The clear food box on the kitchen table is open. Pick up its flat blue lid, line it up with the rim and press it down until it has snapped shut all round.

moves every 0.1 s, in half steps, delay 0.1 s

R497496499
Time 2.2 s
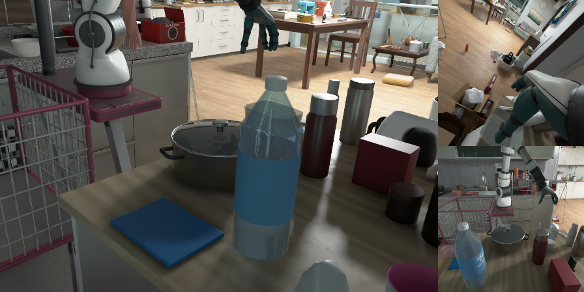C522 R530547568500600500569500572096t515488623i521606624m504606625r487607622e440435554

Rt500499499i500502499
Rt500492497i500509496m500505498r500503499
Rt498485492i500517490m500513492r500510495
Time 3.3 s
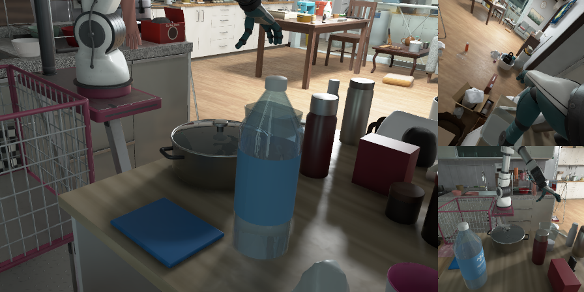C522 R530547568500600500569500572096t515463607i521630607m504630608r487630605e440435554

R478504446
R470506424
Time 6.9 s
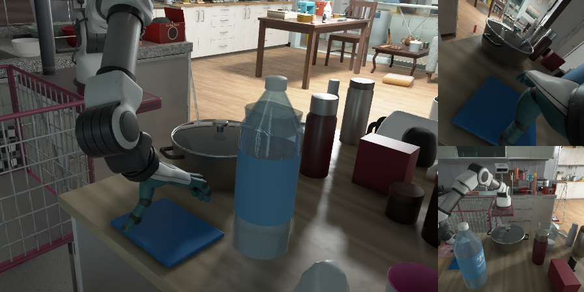C522 R479601417500600502570498572096t515463606i521630607m504630608r487630605e456494469

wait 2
R496496502
R496494502
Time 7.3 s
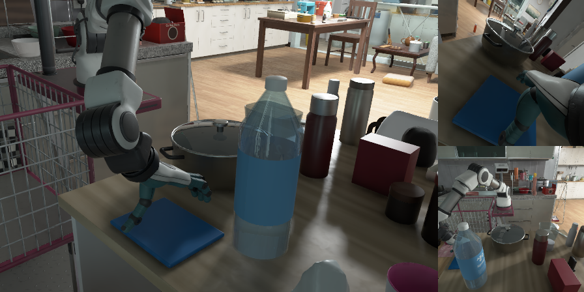C522 R479601417500600502570498572096t515463606i521630607m504630608r487630605e456494469

hold
hold
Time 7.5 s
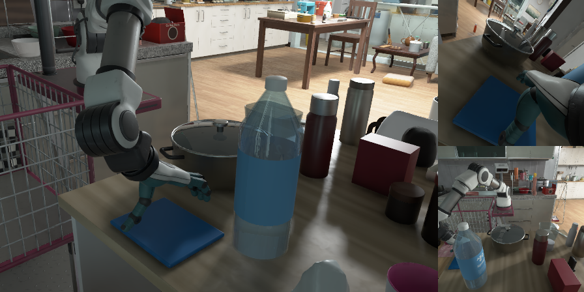C522 R479601417500600502570498572096t515463606i521630607m504630608r487630605e456493470

R497500499
R499512498500498500500
R500524496
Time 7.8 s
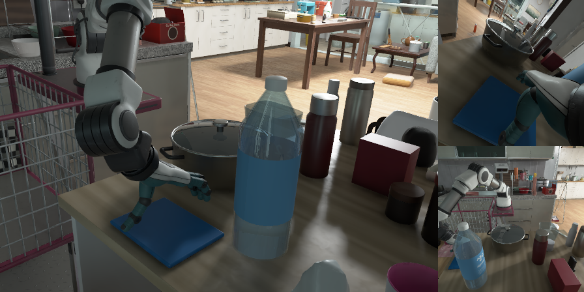C522 R479601417500600502569498572096t515463606i521630607m504630608r487630605e456494469

R499530498
R497526499
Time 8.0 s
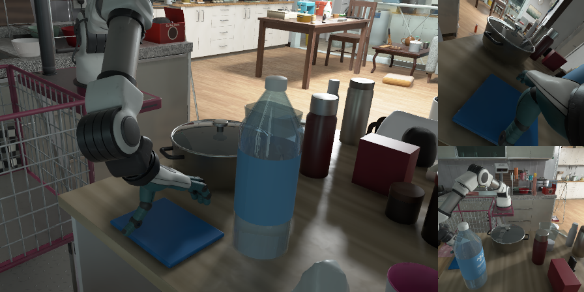C522 R479604416500600502569498572096t515463606i521630607m504630608r487630605e457497468

R498516501
hold
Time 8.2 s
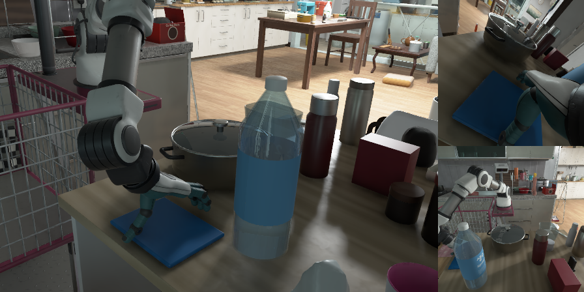C522 R479607416500600502569498573096t515463606i521630607m504630608r487630605e457498467

hold
Rt500504504i500494505m500494505r500495505
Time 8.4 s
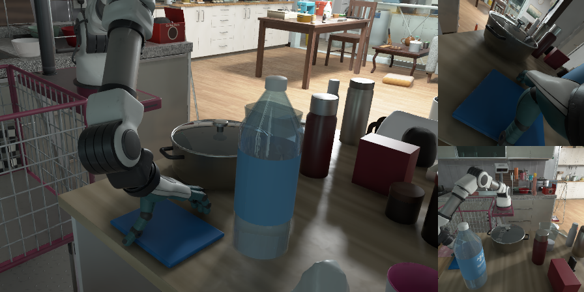C522 R479607416500600502569498572096t515463606i521630607m504630608r487630605e457498467

Rt500512510i500488510m500488510r500488510
Rt500512509i500488510m500488510r500488510
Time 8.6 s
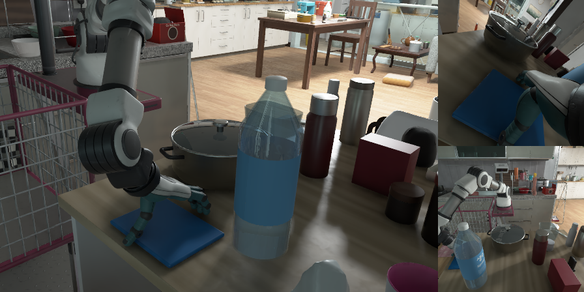C522 R479607416500600502569498572096t515468611i521624612m504625613r487625610e457498467

Rt500510507i500488509m500488509r500487509
Rt500501502i500500499m500486508r500498501
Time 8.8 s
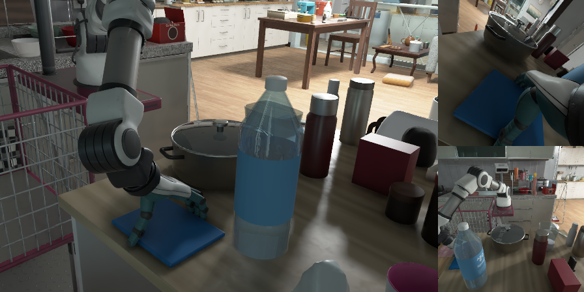C522 R480607416501600502569498573096t516472614i521619617m504620619r487618616e457498468

Rt499497497i500496502m500497500r500497501
Rt499502499i500494502m500497499
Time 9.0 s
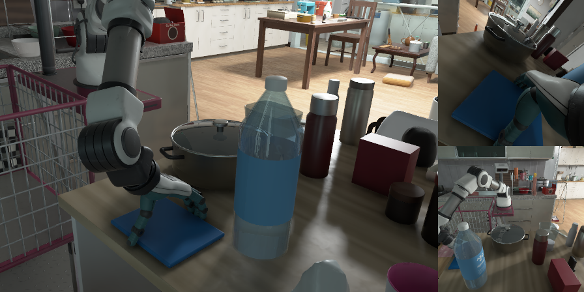C522 R480607416501600503569497573096t516470614i521619616m504620619r487618615e456498467

hold
Rt500505503i500494503m500495502
